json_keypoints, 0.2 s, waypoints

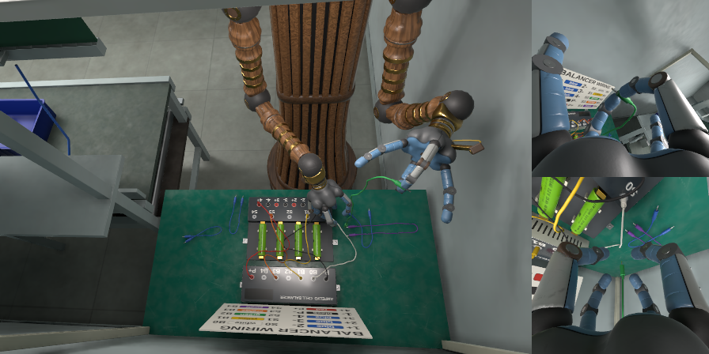R 554 63 195, 35 35 -87, -7 93 35, 60, tips 0 -40 179, 40 0 179, 0 40 179, -39 0 178. L 642 177 702, 82 -57 -1, 6 7 100, 4, tips 0 12 162, 116 0 177, 1 -12 162, -116 0 177. Base. Camera 934 -63 1466, -39 -11 -92, -4 99 -10
{"right": {"points": [512.1, 21.2, 299.2, 557.0, 25.5, 180.9, 551.7, 100.7, 209.0], "thumb": [0.0, -40.0, 178.6], "index": [39.9, 0.0, 178.6], "middle": [-0.1, 40.0, 179.1], "ring": [-39.3, 0.0, 178.5]}, "left": {"points": [543.6, 245.0, 702.6, 642.8, 177.4, 713.8, 641.5, 175.7, 689.6], "thumb": [0.0, 11.5, 162.1], "index": [115.6, -0.3, 177.1], "middle": [1.2, -12.4, 161.6], "ring": [-115.8, 0.1, 177.1]}, "base": [0.0, 0.0, 0.000]}

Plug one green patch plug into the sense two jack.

{"right": {"points": [511.7, 21.1, 299.3, 556.6, 25.5, 181.1, 551.4, 100.7, 209.2], "thumb": [0.0, -40.1, 178.6], "index": [39.1, 0.0, 178.6], "middle": [-0.1, 39.4, 179.0], "ring": [-39.2, 0.0, 178.4]}, "left": {"points": [543.4, 245.0, 702.7, 642.6, 177.2, 711.8, 641.4, 175.9, 691.9], "thumb": [0.0, 0.0, 153.1], "index": [116.2, -0.3, 176.5], "middle": [-2.1, 5.6, 147.6], "ring": [-116.8, 0.1, 176.2]}}
